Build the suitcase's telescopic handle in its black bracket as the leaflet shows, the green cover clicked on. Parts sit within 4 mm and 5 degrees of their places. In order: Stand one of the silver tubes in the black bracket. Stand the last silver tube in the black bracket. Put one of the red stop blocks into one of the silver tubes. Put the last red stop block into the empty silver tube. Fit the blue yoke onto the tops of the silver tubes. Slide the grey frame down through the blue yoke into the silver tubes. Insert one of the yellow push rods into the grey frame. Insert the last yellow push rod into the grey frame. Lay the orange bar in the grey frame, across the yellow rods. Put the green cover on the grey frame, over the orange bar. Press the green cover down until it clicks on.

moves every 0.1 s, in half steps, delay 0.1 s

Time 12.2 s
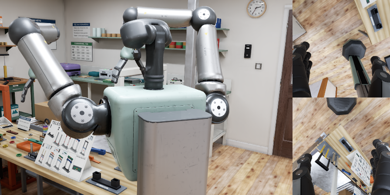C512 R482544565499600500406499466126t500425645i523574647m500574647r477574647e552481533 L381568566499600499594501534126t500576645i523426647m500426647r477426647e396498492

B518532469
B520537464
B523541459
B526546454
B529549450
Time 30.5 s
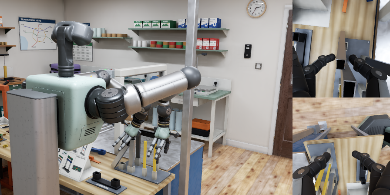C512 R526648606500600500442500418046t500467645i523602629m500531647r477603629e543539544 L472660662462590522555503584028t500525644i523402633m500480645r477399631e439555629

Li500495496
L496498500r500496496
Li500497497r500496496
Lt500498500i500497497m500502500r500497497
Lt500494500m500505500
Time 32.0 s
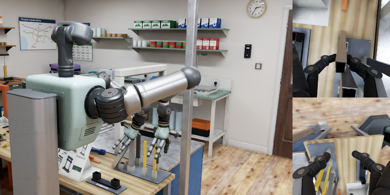C512 R526648606500600500442500418046t500467645i523602629m500531647r477603629e543539544 L472663662462590522555502584013t500516643i523405636m500486645r477405636e439557629

Lt500465477i500504503m500550458r500505503
Lt500464477i500504502r500507504
Li500505503m500551458r500507504
L494490499i500503502r500507504
L490482501i500504502r500506503
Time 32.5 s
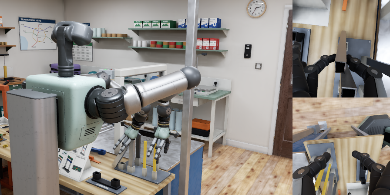C512 R526648606500600500442500418046t500467645i523602629m500531647r477603629e543539544 L472663662462590522555502584013t500515643i523413641m500485645r477415642e439557629

L486468505
L481458506
L475450510498500500500i500503501r500503501
R496496502 L469446505i500504502
R491482511 L463450487495500494500
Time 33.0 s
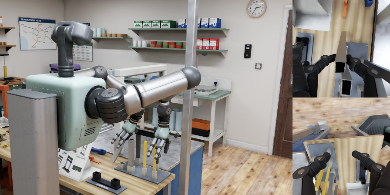C512 R526648606500600500442500418046t500467645i523602629m500531647r477603629e543539544 L468653664462590522555503584013t500515643i523418643m500485645r477421645e435549633

R484464527 L457462464491500487500i500504502m500550459e432442544
R468452543 L449466441488500481500e409442552
R451448556 L444472425482500474500e393456557
R436454565498498500500 L443474421480500472500
R430464570 L442474425480502472500
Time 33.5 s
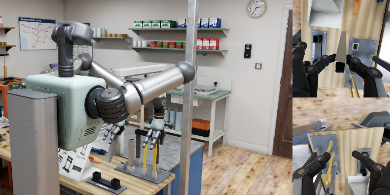C512 R518638617500600500442500418046t500467645i523602629m500531647r477603629e538535551 L456644650478597512556502583013t500515643i523422645m500485645r477422645e413534646

R428480572498500502500 L438474428478502472500
R429488574 L431476434478500472500
R435496577 L426482448482500474500e361508524
R443504581 L425490459484500479500e368514513
R449508586 L440500469489500487500
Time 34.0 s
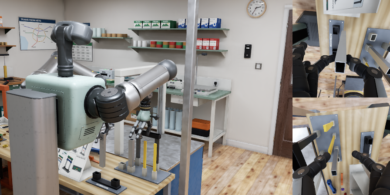C512 R500634639499600498443498418046t500467645i523602629m500531647r477603629e522535571 L439638633504600495557502582013t500515643i523422645m500485645r477422645e376531656

R455514584500500500500 L462508477494500496500
R454516574500500502500 L483506485
R449516558 L497502494498502500500
R457510536
R464506519
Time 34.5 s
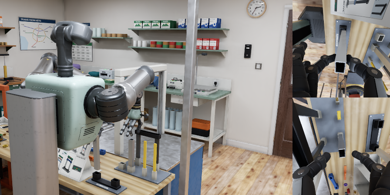C512 R486638659498600497443497418046t500467645i523602629m500531647r477603629e497544588 L432639630509599491557503582013t500515643i523422645m500485645r477422645e362535657

R482502504
R494500497
hold
hold
hold
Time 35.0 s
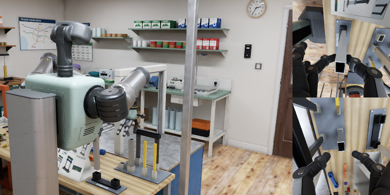C512 R482639661499600498443497418046t500467645i523602629m500531647r477603629e492546590 L431639630509599491557503582013t500515643i523422645m500485645r477422645e362535657

hold
hold
R503498492
Lt500465478m500551458
hold
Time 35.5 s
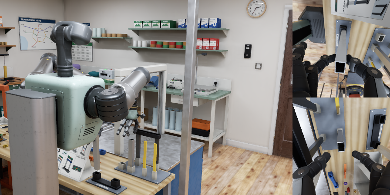C512 R482639661499600498443498418046t500467645i523602629m500531647r477603629e492546590 L431639630509599491557503582013t500515643i523422645m500485645r477422645e362535657

R500498496
hold
R498506496t500504500m500496500 L502504496500500502500
R501522494t500505500m500495500 L508518497499502506500
R501538494t500505500m500495500 L510524499499502506500
R502544496t500506499i500499501m500492498r500499501 L506520499
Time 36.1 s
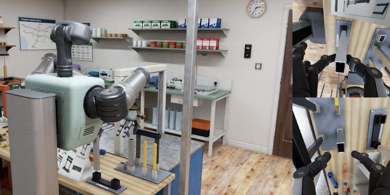C512 R482641661499600498443497418041t500469645i523602629m500528647r477603629e493547590 L432641630507599490558504581013t500516643i523422645m500485645r477422645e365535657

R500542496t500518494i500495504m500473490r500495504 L502516496
R497536494t500503499i500501500m500496499r500500501 L498514496500500500500
R497526494t500498501m500506502r500501499 L498518496
R501512494t500493502m500513504 L500524496
R502502496t500495502i500501499 L502524498
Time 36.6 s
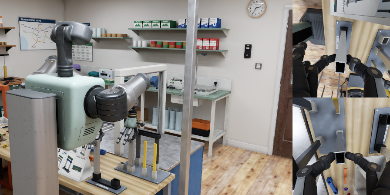C512 R482651660499600498443497418022t500477643i523601630m500518645r477601630e492554591 L432647630505599490558506581013t500516643i523422645m500485645r477422645e368539659

Rt500498501m500503501 L502522498
L500518498
L498512496e508504501
L500506496
hold
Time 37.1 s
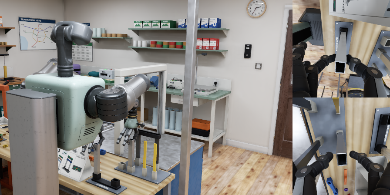C512 R482652661499600498443497418034t500473645i523602629m500526647r477602629e492554591 L432653630505599490558506581013t500516643i523422645m500485645r477422645e370542660

hold
hold
hold
hold
hold
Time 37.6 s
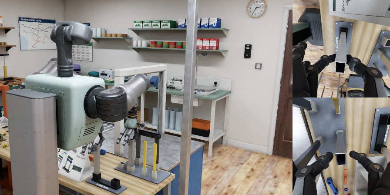C512 R482652660499600498443498418034t500473645i523602629m500525647r477602629e492554591 L433653630505599490558505581013t500516643i523422645m500485645r477422645e370542659

L502500496
hold
hold
hold
hold
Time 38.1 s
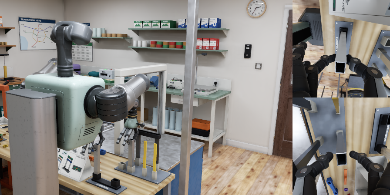C512 R482652660499600498443498418034t500473645i523602629m500525647r477602629e492554591 L433653630505599490558505581013t500516643i523422645m500485645r477422645e370542660

R501498494t500504500m500496500 L500500498t500481491m500531483
R503498492t500508500m500492500 Lt500501500m500501500
Rm500490500 L500502498m500500501
Rm500494500 L500500498
Rt500506500m500495500 L500490498t500500499m500501500
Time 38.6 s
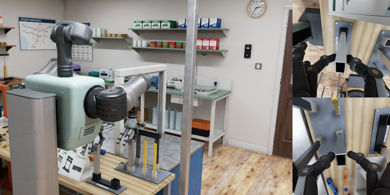C512 R483652660499600498443498418023t500479645i523602629m500519647r477602629e493554591 L433653630505599490558505581017t500517644i523422645m500483646r477422645e370542660

Rt500511496i500498502m500484493r500498502 L500474500t500501500m500501499
Rt500524489i500495504m500465480r500495504 L498458500t500505500i500498499m500497499r500498499
Rt500532481i500494505m500454467r500494505 L496448502t500508501i500487493m500494499r500488494
R500488496t500528484i500494505m500459472r500494505 L487448509504500502500t500508501i500486492m500493500r500486492
R500478496t500528485i500494505m500460474r500494505 L480450518508500505500t500504501i500486492m500495500r500486492
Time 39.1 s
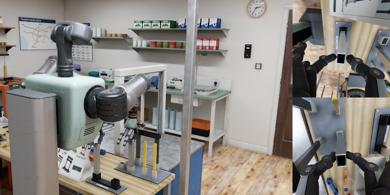C512 R483652660499600498443497418013t500483644i523599632m500514646r477598633e493554591 L432645631505599490558505581023t500521644i523419644m500481646r477420644e367538658

R500466496t500527486i500493505r500493505 L476446526511500507500i500488491m500498501r500487491e479460486
R501456494t500527485i500493505m500459473r500493505 L476446526511500507500i500489492r500490492e479458484
R500446496i500493504r500493504 L480454520510500505500i500495496r500492493
R499442492i500493504r500493504e497460494 L485466513508500503500i500493494r500495496
R486444473i500493504r500493504 L492482505504500502500i500496496
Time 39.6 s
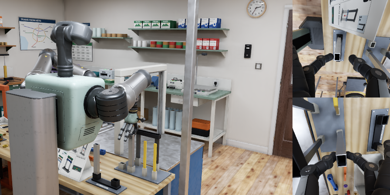C512 R483642660499600498443498418013t500484644i523589639m500515646r477589639e494548590 L426632638501600498558501582032t500525645i523402633m500476647r477401632e360528654

R474450450i500493504r500493504 Li500497497
R464464425i500493503r500494503
R462478408
R462490398
R469498395i500499501m500458472r500498501
